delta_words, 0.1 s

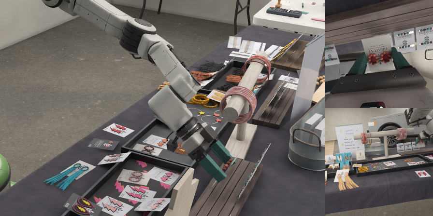R 202 721 1187, 71 63 -31, 41 -1 91, 70. Camera 823, 2 43 90, 100 -6 0

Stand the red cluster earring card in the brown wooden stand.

R down 3 close 2
